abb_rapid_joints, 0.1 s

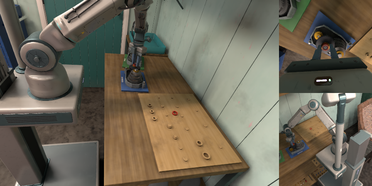R joints -1 49 51 102 133 -53 -143, 477 308 903, -1 0 -100, 58 -82 0, 27. Torso joints 536. Base. Camera 262 -574 1341, 24 77 -59, 97 -19 15
MoveAbsJ [-0.7,49.4,51.2,101.5,132.9,-53.5,-142.8], vmax, fine, tool0;
g_MoveTo 27.3;
Set_torso [535.6];
Set_base [0.0,0.0,0.0];

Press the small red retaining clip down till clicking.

MoveAbsJ [-0.8,49.4,51.3,101.3,133.0,-53.8,-143.0], vmax, fine, tool0;
g_MoveTo 33.1;
Set_base [0.1,0.0,0.0];
